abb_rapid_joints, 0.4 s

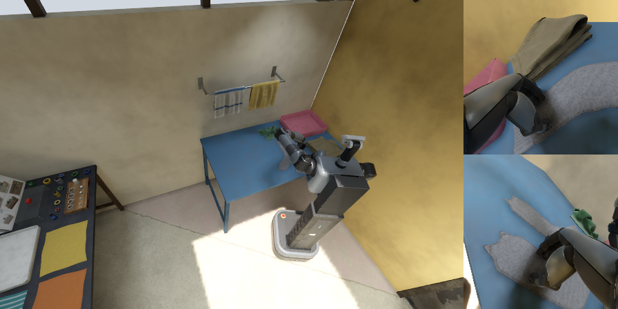R joints 23 34 -61 123 25 -65 18, 402 50 17, 0 -1 -100, 52 85 -1, 39, tips 17 19 123, 26 74 124, 6 74 124, -15 75 121. L joints 83 46 -105 89 107 -21 -19, 605 43 17, 0 0 -100, -40 91 0, 40, tips 17 -18 123, 26 -75 124, 6 -75 124, -15 -75 121. Torso joints 650. Base. Camera -811 690 1469, 66 1 -75, 7 -100 5
T_ROB_R: MoveAbsJ [22.5,33.5,-61.2,122.9,24.9,-64.8,17.8], vmax, fine, tool0;
T_ROB_R: g_MoveTo 39.2;
T_ROB_R: Set_thumb [17.1,18.7,123.3];
T_ROB_R: Set_index [26.0,74.4,124.2];
T_ROB_R: Set_middle [5.6,74.4,124.1];
T_ROB_R: Set_ring [-15.1,75.2,120.9];
T_ROB_L: MoveAbsJ [83.2,45.5,-104.5,88.9,107.3,-21.0,-19.1], vmax, fine, tool0;
T_ROB_L: g_MoveTo 39.7;
T_ROB_L: Set_thumb [16.6,-18.4,123.3];
T_ROB_L: Set_index [26.1,-74.7,124.2];
T_ROB_L: Set_middle [5.6,-74.6,124.4];
T_ROB_L: Set_ring [-15.1,-75.5,121.1];
Set_torso [650.1];
Set_base [0.0,0.0,0.0];

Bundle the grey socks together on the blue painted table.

T_ROB_R: MoveAbsJ [22.6,33.5,-61.3,122.6,25.1,-65.0,17.7], vmax, fine, tool0;
T_ROB_R: g_MoveTo 29.2;
T_ROB_R: Set_thumb [16.9,23.8,123.6];
T_ROB_R: Set_index [25.0,68.2,124.9];
T_ROB_R: Set_middle [5.6,69.4,124.6];
T_ROB_R: Set_ring [-15.1,70.2,120.9];
T_ROB_L: MoveAbsJ [82.9,45.2,-104.4,88.5,107.5,-21.3,-19.4], vmax, fine, tool0;
T_ROB_L: g_MoveTo 31.1;
T_ROB_L: Set_thumb [16.6,-23.4,123.3];
T_ROB_L: Set_index [25.6,-70.2,124.6];
T_ROB_L: Set_middle [5.6,-70.2,124.3];
T_ROB_L: Set_ring [-15.1,-70.2,121.1];
Set_base [0.1,0.0,0.0];
